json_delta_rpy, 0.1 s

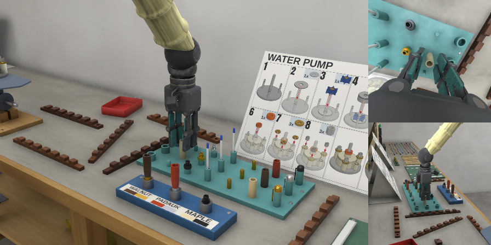R 860 -106 65, 0 0 -100, -17 98 0, 32. Base. Camera 185 -852 509, 63 69 -37, 74 -67 0

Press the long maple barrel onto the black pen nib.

{"arm": {"position": {"x": -0.3, "y": 0.3, "z": -6.0}}}
